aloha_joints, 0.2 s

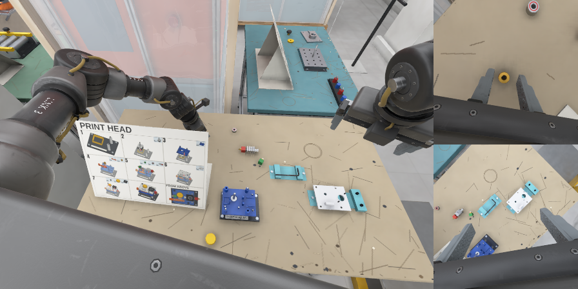R joints 139 19 -118 139 -71 10 43, 432 -220 1260, 35 -23 -91, -38 -92 8, 110. L joints 79 28 -120 74 -30 1 -92, 630 204 900, 26 -31 -91, -77 -64 0, 38. Torso joints 891. Base. Head 14 55. Camera 120 17 1576, 55 14 -82, 25 -97 0
[1.386, 0.489, -2.091, 1.294, -0.526, 0.012, -1.602, 0.35, 2.422, 0.330, -2.056, 2.429, -1.236, 0.173, 0.746, 1.00, 0.891, 0.000, 0.000, 0.000, 0.251, 0.961]

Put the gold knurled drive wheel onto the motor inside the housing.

[1.359, 0.478, -2.093, 1.262, -0.505, 0.013, -1.615, 0.35, 2.422, 0.330, -2.056, 2.429, -1.236, 0.173, 0.746, 1.00, 0.891, 0.000, 0.000, 0.000, 0.252, 0.961]
